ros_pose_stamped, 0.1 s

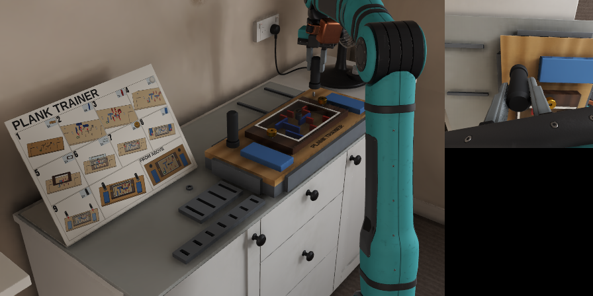R 742 -243 162, -1 0 -100, -77 -63 0, 29. Camera -563 661 792, 79 -35 -50, -42 -91 -3
pose: {position: {x: 0.7422, y: -0.2434, z: 0.1618}, orientation: {x: -0.904, y: 0.428, z: 0.003, w: 0.000}}
gripper: {position: 0.0290}

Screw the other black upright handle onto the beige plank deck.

pose: {position: {x: 0.7424, y: -0.2437, z: 0.1569}, orientation: {x: -0.904, y: 0.428, z: 0.003, w: 0.000}}
gripper: {position: 0.0000}
